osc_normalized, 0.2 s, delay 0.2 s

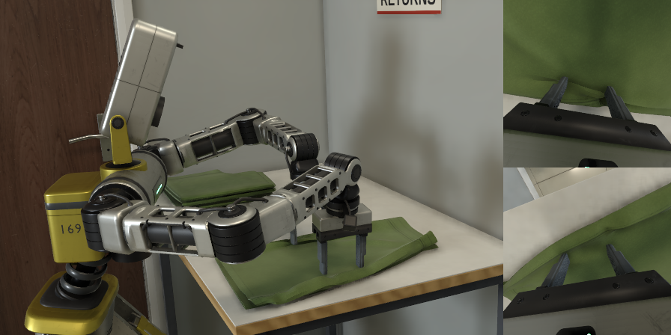R 501 -150 846, -3 10 -99, -96 -29 0, 70. L 448 20 846, 3 -10 -99, -96 -29 0, 70. Base. Camera 374 -1409 1389, -3 97 -25, 100 2 -7

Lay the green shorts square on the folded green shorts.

[0.001, 0.000, -0.013, 0.000, 0.000, 0.000, -0.27, 0.000, 0.004, -0.015, -0.006, 0.002, 0.003, -0.23, 0.000, 0.000, 0.000]
